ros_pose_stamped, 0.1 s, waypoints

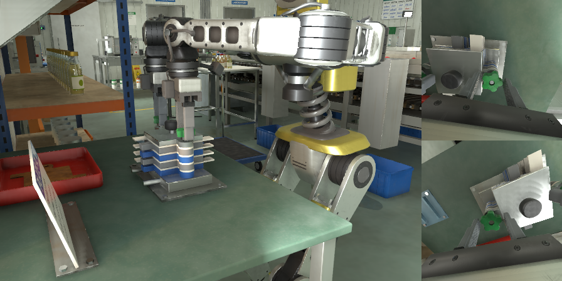R 442 -70 136, 1 0 -100, 20 98 0, 52. L 447 85 135, 0 0 -100, 20 98 0, 52. Base. Camera 779 773 328, -48 -83 -27, -86 50 -1
right_pose: {position: {x: 0.4417, y: -0.0700, z: 0.1363}, orientation: {x: 0.100, y: 0.995, z: 0.002, w: 0.002}}
right_gripper: {position: 0.0524}
left_pose: {position: {x: 0.4472, y: 0.0854, z: 0.1353}, orientation: {x: 0.101, y: 0.995, z: 0.001, w: 0.000}}
left_gripper: {position: 0.0524}
base: {forward: 0.0000, left: 0.0000, turn_left: 0.000}

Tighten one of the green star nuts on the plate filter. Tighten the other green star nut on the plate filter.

right_pose: {position: {x: 0.4410, y: -0.0702, z: 0.1366}, orientation: {x: -0.152, y: 0.988, z: 0.003, w: 0.002}}
left_pose: {position: {x: 0.4466, y: 0.0858, z: 0.1364}, orientation: {x: -0.151, y: 0.988, z: 0.001, w: 0.000}}
base: {forward: -0.0002, left: 0.0000, turn_left: 0.000}
